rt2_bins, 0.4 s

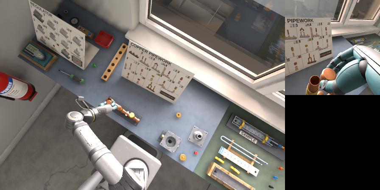R 285 311 325, 38 25 -89, 56 -83 0, 22, tips 13 22 104, 17 57 105, 3 56 105. Base. Camera 265 112 1176, 17 9 -98, 55 -83 2

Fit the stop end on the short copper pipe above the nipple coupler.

0 134 134 128 128 128 128 232 128 128 128 128 128 128 128 128 128 128 128 128
